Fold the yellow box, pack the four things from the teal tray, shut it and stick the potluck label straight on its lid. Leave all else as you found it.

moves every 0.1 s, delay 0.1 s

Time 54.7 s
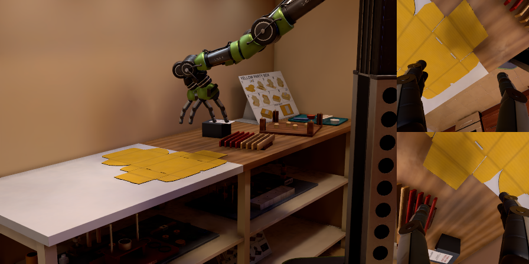C512 R495599803500600500400500492126t500425646i512574647m488574647e558512808 L507591764500600500600500508126t500575645i512426647m488426647e563501732

R502498499 L503498499
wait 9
R502499500
hold
hold
hold
hold
hold
hold
hold
Rt500501500i500499500m500499500 L502499498t500499500i500501500m500501500
R502500498500497502500t500503501i500498501m500498501 L500501496501503502500t500497501i500502501m500502501
R502501496499495503500t500508503i500494502m500494502 L498503493503505504500t500492503i500506502m500506502
R503503494498491505500t500503501i500499501m500499501 L495507490504509507500t500497501i500502501m500502501
R503503493497488506500t500509503i500493502m500493502 L494509487505512509500t500491503i500508502m500508502
R504504492497486507500t500499498i500500499m500500499 L493510486505514510500t500501498i500500499m500500499
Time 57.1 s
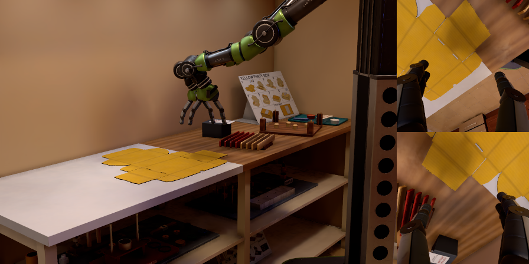C512 R494599802497600499401497487122t500430648i512570648m488570648e560514807 L505593762497600502600503503123t500570647i512430648m488430648e565504730

R504504492497486507500t500500498i500499499m500499499 L494509485505514510500t500500498i500501499m500501499
R505503492497486506500i500500498m500500498 L495508484504514509500t500502497i500500498m500500498
R506502493498486506500t500502499i500495499m500495499 L496507484504515509500t500498499i500502499m500502499
R507501493498485506500t500504499i500497499m500497499 L498506484503515509500t500496499i500503499m500503499
R508500493498485506500i500497499m500497499 L499505484503515509500t500495500i500504500m500504500
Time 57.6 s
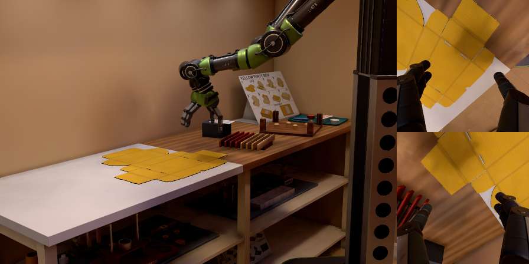C512 R496601799489599493406487468118t500432646i512567647m488567647e569521807 L502597757485598511597517483118t500568646i512433647m488433647e571513725

R509499493498485506500t500504500i500496500m500496500 L501504483502515509500t500495500i500504500m500504500
R510499494499485506500t500505500i500495500m500495500 L503503482502515508500t500495500i500505500m500505500
R511498494499485505500t500505500i500495500m500495500 L505502482501515508500t500495500i500505500m500505500
R511497495499485505500t500505500i500496500m500496500 L506501482501515508500t500495500i500505500m500505500
R512496495499486505500t500505500i500495500m500495500 L507500482500515507500t500495500i500505500m500505500
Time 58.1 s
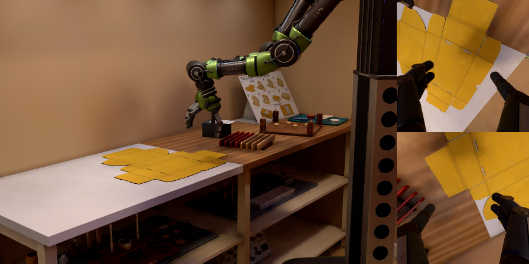C512 R499601796483598487417479448104t500439646i512560647m488560647e578527806 L501599750476595519588530463104t500561645i512439647m488439647e580521720

R513496496500485505500t500505500i500495500m500495500 L508499481500515507500t500495500i500505500m500505500
R514495496500485505500t500505500i500495500m500495500 L510497481499515507500t500495500i500505500m500505500
R515494496501485505500t500505500i500495500m500495500 L512496480498515507500t500495500i500505500m500505500
R515493497501485504500t500505500i500495500m500495500 L513495480498515506500t500495500i500505500m500505500
R516492497501485504500t500505500i500495500m500495500 L514495479497515505500t500495500i500505500m500505500
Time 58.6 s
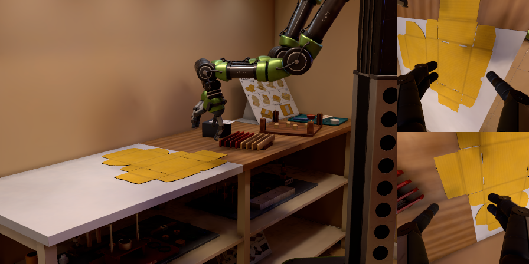C512 R504599795480596482432473432090t500446645i512553647m488553647e588532807 L505598742471593525574538444090t500553645i512446647m488446647e591528715

R517492498501485504500t500505500i500495500m500495500 L515494479497514505500t500495500i500505500m500505500
R518491499501486504500t500505500i500495500m500495500 L517494479496514505500t500495500i500505500m500505500
R518490500502486503500t500505499i500495500m500495500 L519493478496514505500t500495498i500505500m500505500
R519489500502486503500t500505497i500495498m500495498 L520491478496514504500t500495497i500505499m500505499
R520489500503485503500t500505495i500495496m500495496 L521490477495514504500t500494494i500505497m500505497
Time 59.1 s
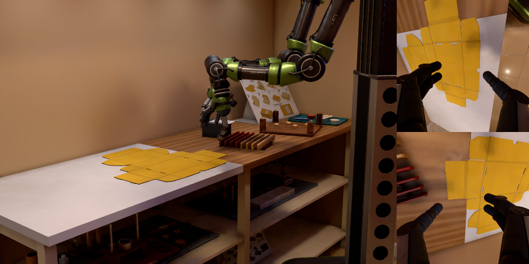C512 R510596794478595479450471418076t500453645i512546647m488546647e599536808 L511596733470592527557540428075t500546645i512453647m488453647e602534710

R520489501503485503500t500505493i500494493m500494493 L522489477495514503500t500495494i500505495m500505495
R520488502503485503500t500505493i500495493m500495493 L523489477494514503500t500495493i500505493m500505493
R521487503503486503500t500505493i500496493m500496493 L524488477494514503500t500496493i500504493m500504493
R522486503503486503500t500505493i500496493m500496493 L525487477493514502500t500496493i500504493m500504493
R522485504504486503500t500505499i500497499m500497499 L527486476493513502500t500495493i500504493m500504493
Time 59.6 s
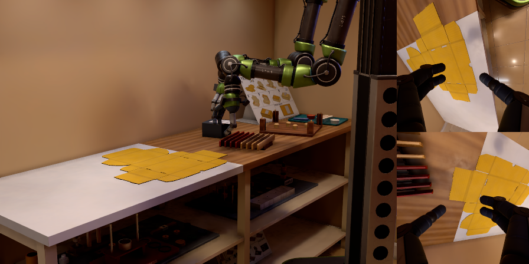C512 R519591795479595479470473408058t500462636i512537638m488537638e609538810 L520591724471592526539536415058t500538636i512462639m488462639e614537707

R522484505504486502500t500512496i500491498m500491498 L528485476492513501500i500505493m500505493
R522484505505486502500t500504497i500495496m500495496 L529484475492512501500t500495498i500505496m500505496
R523483506505487502500t500501496i500497495m500497495 L529483475492512501500t500496500i500505498m500505498
R523482506505487502500t500501498i500500496m500500496 L530482475492511500500t500497499i500502500m500502500
R524481508505487502500t500503499i500497499m500497499 L532481475491511500500t500490496i500507497m500507497
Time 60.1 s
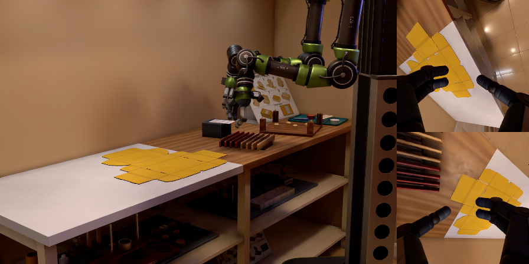C512 R527585796480596480489477403041t500471631i512529633m488529633e620539812 L530586714474594522523528407046t500532629i512468631m488469631e627539704

R524481508505487502500t500505498i500496499m500496499 L532480475491511499500t500495500i500506500m500506500
R521484508505489502500t500510495i500491497m500491497 L528482478492510499500t500499501i500502500m500502500
R517487506504491501500t500501500i500499500m500499500 L523485483493508499500t500497500i500503500m500503500
R510492504t500507498i500495499m500495499 L514491490t500501501i500501500m500501500
Rt500497502i500501501m500501501 L507496495t500496499i500503499m500503499
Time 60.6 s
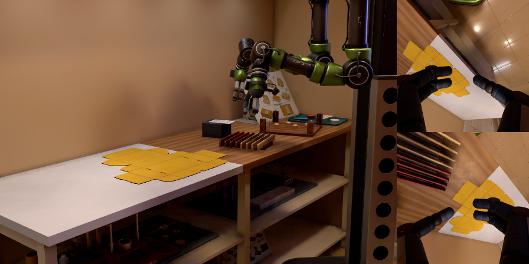C512 R537577800480597484508485401029t500478627i512524629m488524629e630539815 L544578703478596514506516401034t500525629i512474631m488474631e639539702

R501498500501499500500t500498502i500500501m500500501 Lt500501501i500501500m500501500
hold
hold
hold
hold
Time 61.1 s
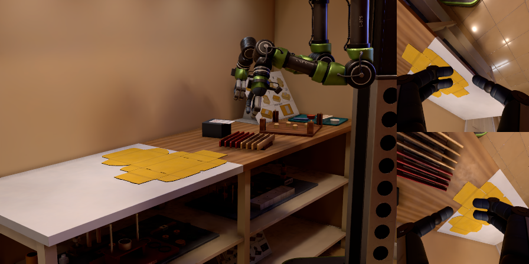C512 R538576800481597485511487401032t500475630i512524631m488524631e631539815 L545577702478597512505514401031t500525629i512476630m488476630e640539702

L502499500
R502499500 L502499500
L502499500
hold
R502500500
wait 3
B500502499
B501507494
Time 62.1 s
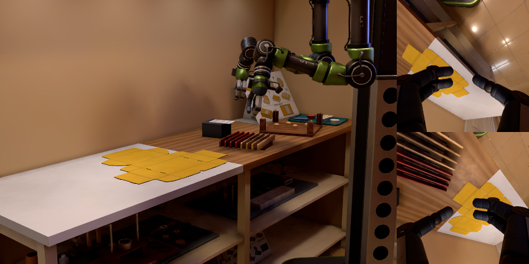C512 R538576800481597485511487401032t500475630i512524631m488524631e632539815 L546576702478597512505514401031t500525629i512476630m488476630e641539702

B503514488
B505522481
B506530475
B507537469
B509544464
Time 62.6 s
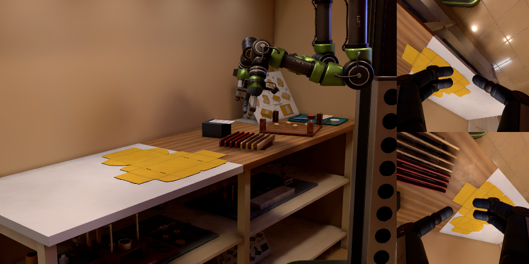C512 R539577798480597485506486401032t500475630i512524631m488524631e633539807 L542576699479597513500514401031t500525629i512476630m488476630e637539694

B510550459
B511555454
B513559450
B514562446
L500500499 B515565444
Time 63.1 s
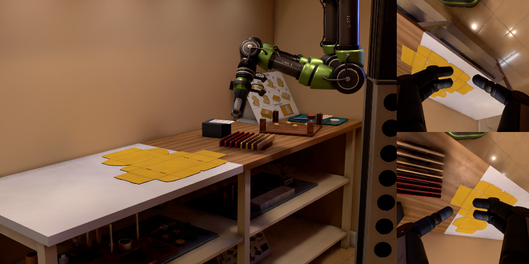C512 R542576786478597489489486402032t500475630i512524631m488524631e636539782 L528576688481597517483514402031t500525629i512476630m488476630e622539670

B515568443
B516570442
B516569441
B516568441
B515567443
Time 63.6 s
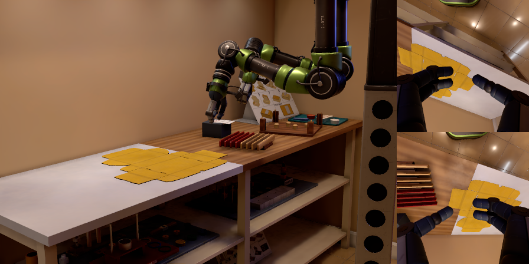C512 R543576771476597494468487406032t500475630i512524631m488524631e634539749 L508576679485597521463514408031t500525629i512476630m488476630e597539642

B514565445
B514562448
B513558451
B512553455
B510547460
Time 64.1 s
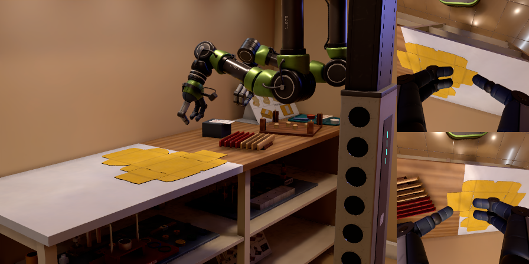C512 R541576758475597499451487414032t500475630i512524631m488524631e626539718 L489577674490597523446514417031t500525629i512476630m488476630e568539620

B508541465
B507535470
B505528476
B504520483
B502512490
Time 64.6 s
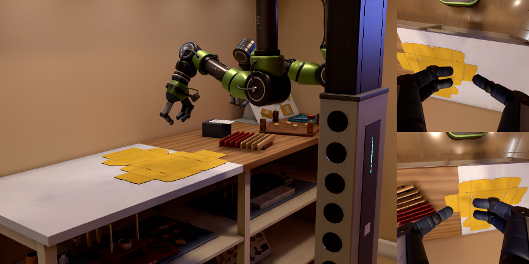C512 R538576752476597502441487420032t500475630i512524631m488524631e618539701 L478577674493597524437514424031t500525629i512476630m488476630e549539610

hold
hold
hold
hold
hold
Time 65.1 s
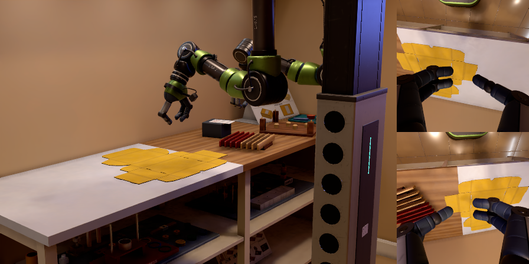C512 R539576751475597502441486421032t500475630i512524631m488524631e617539698 L477576674493597524436514424031t500525629i512476630m488476630e546539609

hold
R500500498 L500501498
R501505499e500506500 L501505499e500506500
R502514499e500514500 L502513499e500514500
R502522500e500522500 L502521500e500522500
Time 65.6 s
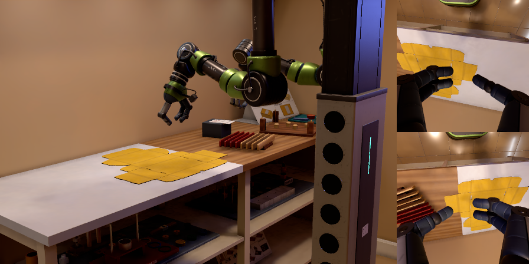C512 R538577751476597502441487421032t500475630i512524631m488524631e617539698 L477578674493597524436514424031t500525629i512476630m488476630e546539609

R501524500e499526500 L501524500e500526501
R500520500e499522500 L500521500e499522501
R500512499e499514500 Le500514501
hold
hold
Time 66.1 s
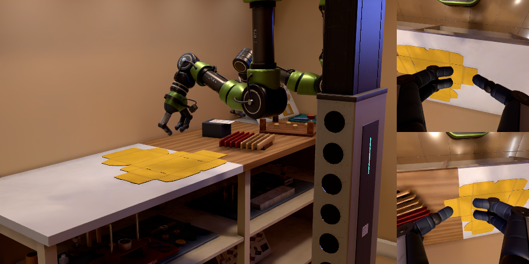C512 R538586751476597502441487421032t500475630i512524631m488524631e617548698 L477586674493597524436514424031t500525629i512476630m488476630e546548609

hold
hold
hold
hold
R495510503500500499500i500499500m500499500 L496510505499500499500
R488521507499500498500t500501500 L491522512
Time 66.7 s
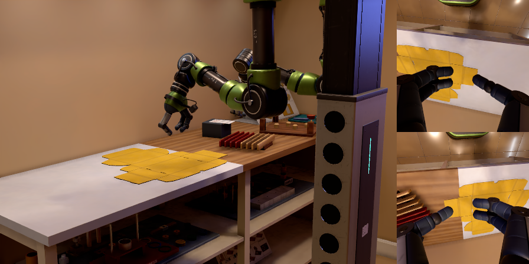C512 R538586751476597502441487421032t500475630i512524631m488524631e617548698 L477586674493597524436514424031t500525629i512476630m488476630e546548609

R480537512498500497500 L485538521498501498500t500499500i500501500m500501500
R474548516498501497500 L481549527497501498500i500500501m500500501
R472556517498501497500t500501500i500499500m500499500 L480556530496501497500t500497499i500501500m500501500
R472559516497501496500 L481559530496501496500t500499500i500502500m500502500
R475560514497501496500t500503498i500498499m500498499 L483560528497501496500t500498499
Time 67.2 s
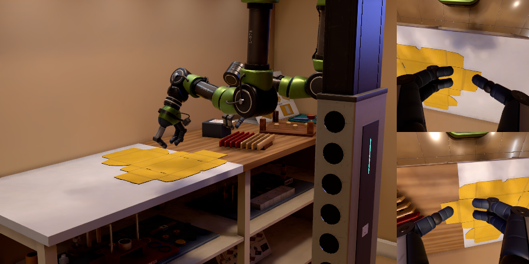C512 R530601756480598500440487421030t500476630i512523631m488523631e608549703 L471602683496598520436513425030t500524629i512477631m488477631e539549618

R478559512496501496500t500501500i500499500m500499500 L486559526497501495500t500500501
R483552509497501497500t500502499i500498499m500498499 L490553521497501496500t500498500
R488541506497501498500t500504499i500497499m500497499 L493542516498500496500t500500501
R493525503t500500501i500499500m500499500 L497526509499500498500
Rt500499501i500500501m500500501
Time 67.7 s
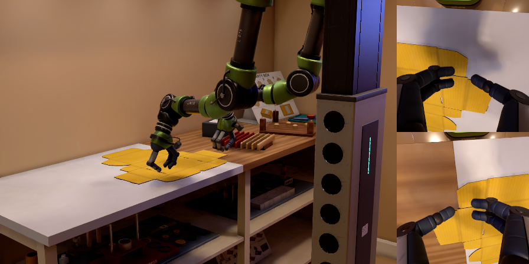C512 R521625761485599495438487423025t500479629i512521630m488521630e592546711 L465626693503599515436514425026t500522629i512478630m488478630e527546633

hold
R501499499500500500500
hold
hold
hold
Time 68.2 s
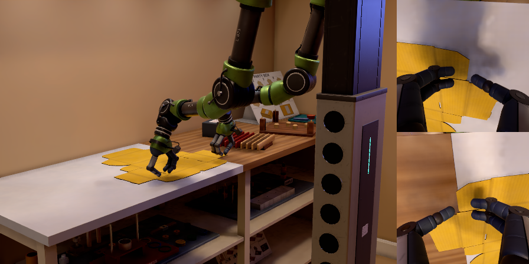C512 R520628761486599494438486423026t500478629i512521631m488521631e590546712 L465629694504599515436514425027t500522630i512478630m488478630e526545635

hold
R500500500 L499500500
hold
hold
R500499500 L500499500
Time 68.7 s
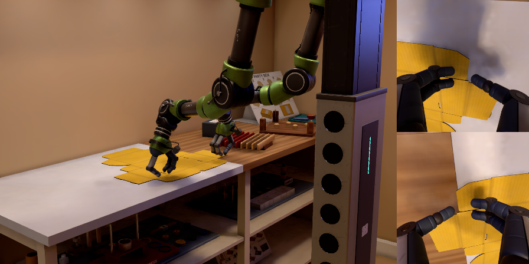C512 R520628762486599494438486423026t500478629i512521631m488521631e590546712 L464629694504599515436514425027t500522630i512478630m488478630e525545635

hold
hold
L501499500
R501502499 L501502500
R501507498 L501506500
R500512498 L502511500
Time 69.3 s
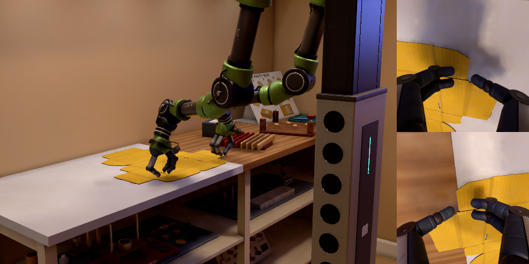C512 R520629762486599494437486423026t500478629i512521631m488521631e590546712 L464629695504599515436514425027t500522630i512478630m488478630e525545635

R499515497 L502514501
R499515497 L502514501
R499512497 L502511501
L502507500
R500505498
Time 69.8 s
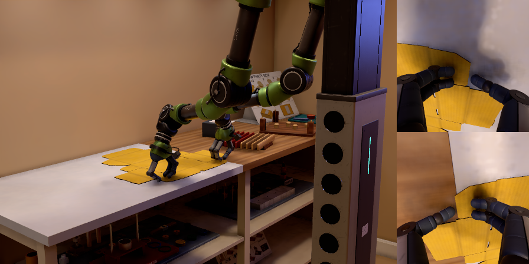C512 R519634761486599494437486423025t500479628i512521631m488521631e588545713 L464634695503599515436514425026t500521629i512478630m488478630e524544637

hold
Rt500498502
Lt500502502
Rt500498503 Lt500503502
hold
R500503498t500497504 L502503500t500503503
R499502496 L503502501t500503503
R497502495 L504502503
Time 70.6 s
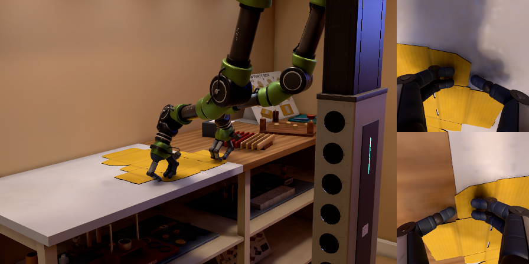C512 R519634761486599494437487423025t500479628i512521631m488521631e587545714 L465634695503599515436513425026t500521628i512478630m488478630e523544638

R496503494 L505502504t500503503
R496503493 L506503505
R496503493 L506502505t500502503
R497499493 L506499504
R498494494 L505494503
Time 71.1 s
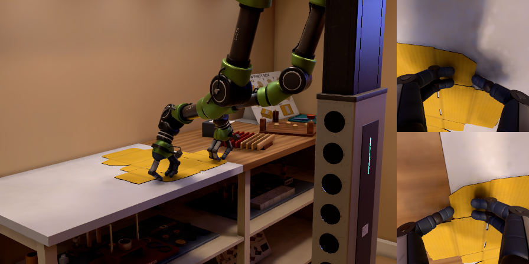C512 R518634759486599495437487423027t500477630i512521631m488521631e586545713 L466634697503599515436513425027t500523630i512478630m488478630e524544638

R498489494499500502500 L505489503501500500500
R497484494t500502500 L505483504502500500500t500499500
R495477493498500504500t500504499 L507478505504500499500t500497499
R493474490496500506500t500506498 L510474508507501496500t500495498
R490472486492499509500t500508497 L513473512510501493500t500493497
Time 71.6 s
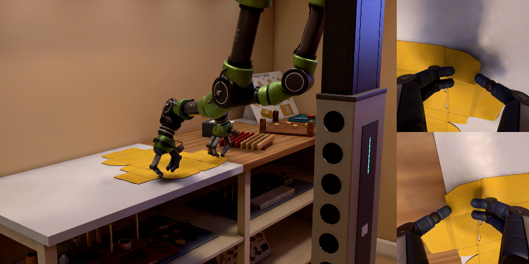C512 R516628757484598493438484423033t500471633i512521631m488521631e589546712 L467628699503598517436515425034t500529633i512478630m488478630e526545636

R486473482488498512500t500510496 L516473516514502490500t500490496
R483477478485498514500t500512495 L519477521516502488500t500487495
R479483474484498515500t500514495 L522483524518502486500t500485494
R477493471483498515500t500513496 L525493528518502486500t500485495
R478502471484497514500 L525503527517502487500
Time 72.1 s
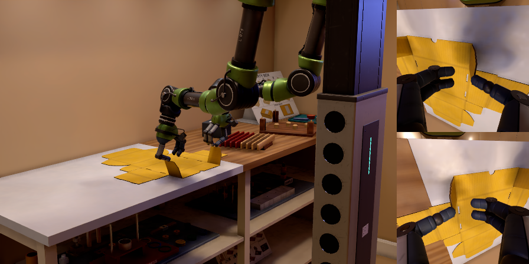C512 R510616749468592477444462426022t500482626i512521631m488521631e593547710 L474616706517592536438538432023t500519626i512479630m488479630e528546632

R481510474487498513500t500500502 L523510524514502489500t500499502
R483518477490499511500t500496504 L521517520512502492500t500503504
R487525480493499508500t500493505 L517525516509501495500t500506505
R489529484496499507500t500492504 L514528513507501497500t500507504
R493525489497499505500t500493503 L510526509506500498500t500507503
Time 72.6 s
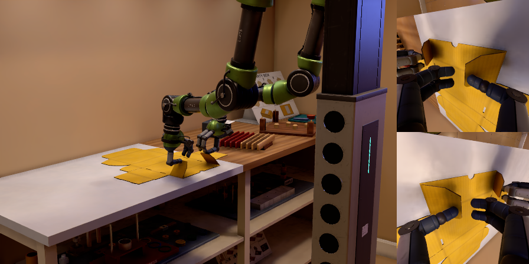C512 R502622739456581462453443433021t500483628i512521631m488521631e593547710 L483622716529581550442557442021t500516628i512479630m488479630e528546632

R496520493499500504500t500494502 L507520505505500499500t500506502
R499509497502500504500t500495501 L503509501504500503500t500505502
R502500499507501505500 L501500498504500507500t500504501
R505492502512501506500 L499492495504499513500
R506489503516502508500 L498489493505498517500
